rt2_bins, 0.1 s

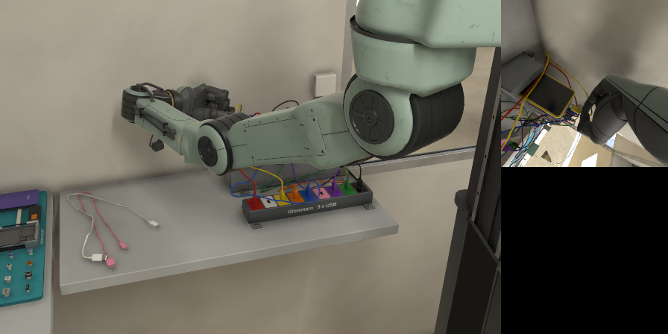R 290 -667 1048, -98 4 -21, -3 -100 -7, 0, tips 23 49 130, 25 63 132, 8 54 76, -14 52 67. Camera 285 672 1612, -2 -88 -47, -100 2 -1

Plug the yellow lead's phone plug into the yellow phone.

0 128 128 127 128 128 128 255 128 128 128 128 128 128 128 128 128 128 128 128
